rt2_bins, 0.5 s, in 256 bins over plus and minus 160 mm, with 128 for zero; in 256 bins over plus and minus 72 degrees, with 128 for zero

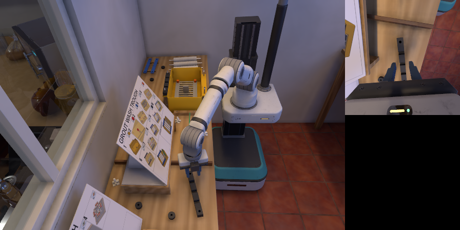R 671 -302 107, -1 0 -100, -23 97 0, 35. Base. Camera 1245 -277 964, -73 -11 -67, -8 99 -8

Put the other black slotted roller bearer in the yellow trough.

0 131 129 111 128 128 128 174 128 128 128
